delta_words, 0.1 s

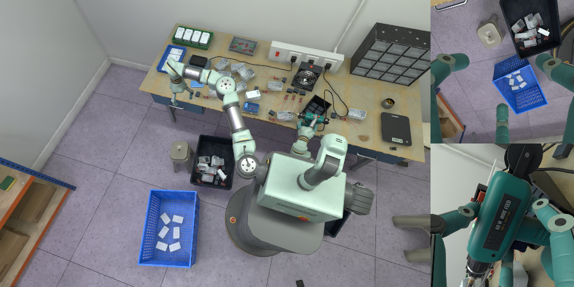R 553 1157 676, 49 7 87, -13 99 0, 70, tips 0 -37 149, 37 16 154, -39 32 149. L -220 1040 766, 0 100 0, 100 0 -2, 88, tips 0 52 147, 45 -26 147, -45 -26 147. Base. Camera 1275, -2 91 41, 100 2 0

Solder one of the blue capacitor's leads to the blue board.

R right 1 down 1 near 1 tipnear 2 ccw 4 tipleft 1 close 2t500507498i508494498m500497500 L right 0 open 1t500500500i500500500m500500500 B500500500
